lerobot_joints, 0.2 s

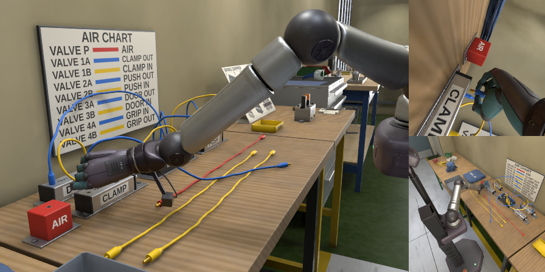R joints -51 74 -31 66 13 -28 -56, 741 403 70, 92 -19 -34, 21 98 2, 2, tips 13 34 105, 19 59 109, 7 45 63, -10 44 56, -22 42 51. Torso joints 719. Base. Camera 126 967 366, 45 -86 -24, -89 -46 -2
{"j1.pos": -51.5, "j2.pos": 74.3, "j3.pos": -30.6, "j4.pos": 65.8, "j5.pos": 13.0, "j6.pos": -27.6, "j7.pos": -55.8, "grip.pos": 2, "thumb_x.pos": 13.5, "thumb_y.pos": 34.5, "thumb_z.pos": 105.5, "index_x.pos": 18.7, "index_y.pos": 58.6, "index_z.pos": 109.0, "middle_x.pos": 6.7, "middle_y.pos": 44.7, "middle_z.pos": 62.8, "ring_x.pos": -10.3, "ring_y.pos": 43.8, "ring_z.pos": 55.8, "little_x.pos": -21.9, "little_y.pos": 42.0, "little_z.pos": 50.7, "t1.pos": 719.1, "forward.pos": 0.0, "left.pos": 0.0, "turn_left.pos": 0.0}

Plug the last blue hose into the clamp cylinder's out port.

{"j1.pos": -51.0, "j2.pos": 74.3, "j3.pos": -29.8, "j4.pos": 66.3, "j5.pos": 13.1, "j6.pos": -30.0, "j7.pos": -54.7, "grip.pos": 0, "thumb_x.pos": 15.1, "thumb_y.pos": 41.3, "thumb_z.pos": 102.5, "index_x.pos": 20.1, "index_y.pos": 48.7, "index_z.pos": 103.5, "middle_x.pos": 6.6, "middle_y.pos": 44.7, "middle_z.pos": 62.9, "ring_x.pos": -10.6, "ring_y.pos": 43.2, "ring_z.pos": 55.3, "little_x.pos": -21.4, "little_y.pos": 42.0, "little_z.pos": 51.0, "t1.pos": 719.2, "forward.pos": 0.0, "left.pos": 0.0, "turn_left.pos": 0.0}
